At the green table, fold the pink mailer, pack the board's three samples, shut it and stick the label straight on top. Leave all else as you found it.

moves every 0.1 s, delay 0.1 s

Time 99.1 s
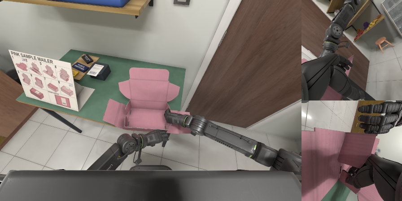C556 R531653327492555583402509484000t513533604i518545605m503543605r489541602l477540592e611599253 L516658289535593513412538470066t512500604i518421605m503421605r489421602l478421590e429622224 E500556

R496502497503509500500 Ll499500500
hold
Ll499499500
Ll500499500
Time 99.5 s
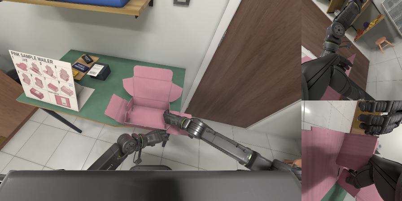C556 R530653327498553585401510492000t513533604i518546605m503542605r489540602l477540592e607605246 L516658289535593513412538470066t512500604i518421605m503421605r489421602l477421590e429622225 E500556

hold
hold
L489499495e487496499
L476499492
L458499494500501499500
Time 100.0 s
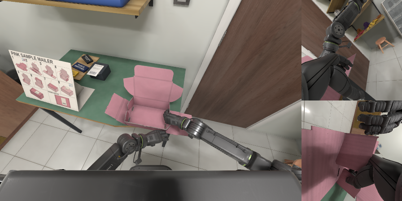C556 R530653327498553585401510492000t513533604i518546605m503542605r489540602l477540592e606606246 L516658289535593513412538470066t512500604i518421605m503421605r489421602l477420590e428622224 E500556

L443499500
L433498506500502498500
L427498510e436462513
L425497512500502498500e439458513
